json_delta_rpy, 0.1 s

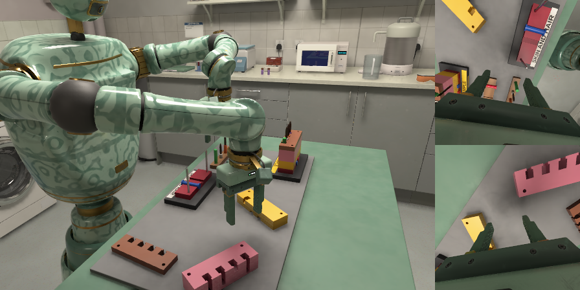R 610 -143 75, 0 -1 -100, -57 -82 1, 62. L 462 86 138, 0 0 -100, -100 0 0, 72. Base. Camera 781 -664 468, -37 84 -39, 92 39 -3

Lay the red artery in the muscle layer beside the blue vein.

{"left": {"position": {"x": 8.6, "y": 20.7, "z": -13.2}}}
